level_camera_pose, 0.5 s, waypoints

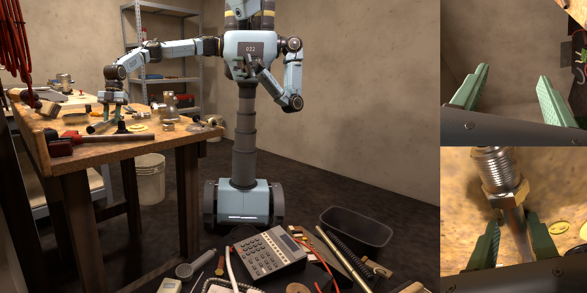R -457 237 1019, -3 92 -39, 100 1 -6, 35. L 77 17 1179, -55 0 -84, 28 94 -18, 60. Camera 1154, 0 32 95, 100 -1 0
R386559505497592461600501494035 L519504545445500416528594482060

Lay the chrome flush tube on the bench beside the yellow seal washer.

R389545511497592461600501494036
